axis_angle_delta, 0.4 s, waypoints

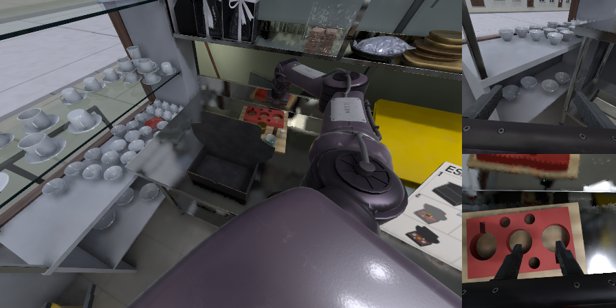R 502 -740 959, 23 -37 -90, -85 -53 0, 50. L 406 371 822, 90 -33 -29, -35 -94 -4, 110. Base. Head -42 52. Camera 109 -52 1491, 46 -41 -79, -67 -74 0

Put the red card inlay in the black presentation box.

right position: 0.1 -0.3 -1.1; rotation: 0.45 0.23 0.86 2.0
left position: 0.0 0.0 0.0; rotation: -0.71 -0.70 0.01 0.1
base: 0.0 0.0 0.0
head: 0.1 0.0
